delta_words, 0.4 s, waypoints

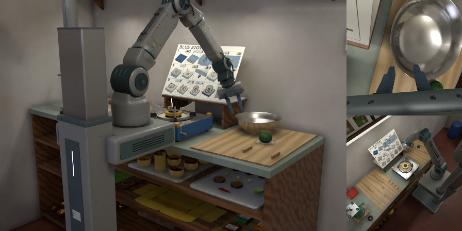R 294 389 1740, 34 94 0, 91 -33 -26, 36. Base. Camera 508, 0 23 97, 100 0 0

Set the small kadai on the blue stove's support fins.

R right 63 down 3 near 49 tipaway 16 cw 28 tipleft 19 B500500500
